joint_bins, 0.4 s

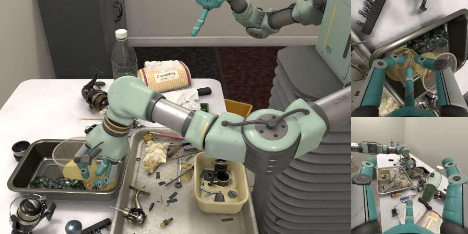R joints 31 51 -2 124 -91 63 -104, 465 -179 309, 43 90 -7, 81 -42 -41, 142, tips 0 -82 147, 71 41 147, -71 41 147. L joints 77 30 -72 64 -147 90 13, 717 254 54, 41 3 -91, 91 11 41, 21, tips 0 20 147, 16 -9 146, -16 -9 146. Torso joints 246. Camera 525 812 625, 0 -81 -59, -100 0 0

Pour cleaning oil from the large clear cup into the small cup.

128 128 128 128 128 128 128 255 128 128 128 128 128 128 128 128 128 147 129 124 129 133 145 120 184 128 155 128 151 114 129 105 115 129 128
